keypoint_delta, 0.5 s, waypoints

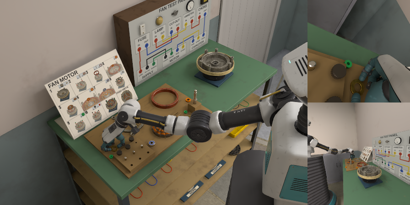R -225 1089 900, 0 100 0, -92 0 -40, 15, tips 17 25 107, 17 67 108, 6 44 68, -10 41 60, -21 40 55. Base. Camera 1098, -3 67 74, 100 4 0

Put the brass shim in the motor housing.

R511450522488500491514500506t500511495i502488494m500501497r500501497l500501498 B500500500
